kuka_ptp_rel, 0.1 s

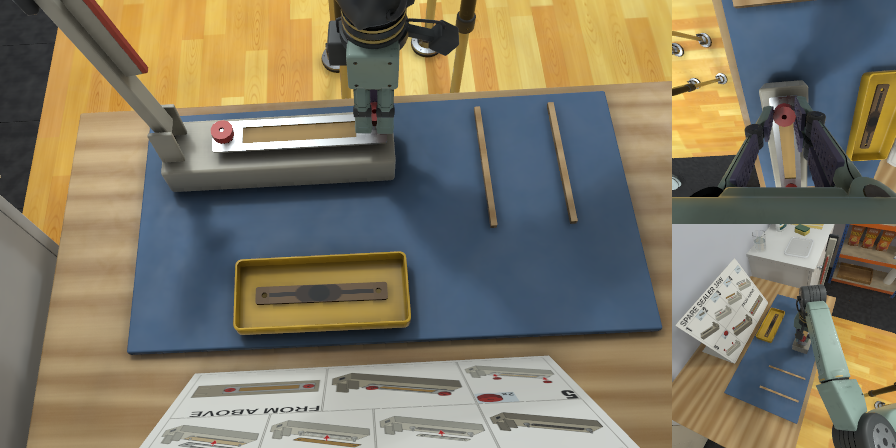R joints -33 114 81 100 65 94 -147, 672 -178 923, 0 0 -100, 98 -22 0, 26. Torso joints 556. Camera 1113 -260 1580, -42 2 -91, 16 98 -6

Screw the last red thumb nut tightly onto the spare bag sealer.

PTP_REL {A1 -0.07, A2 -0.16, A3 0.19, A4 0.07, A5 0.18, A6 -0.16, A7 0.09}
GRIP(19.3)
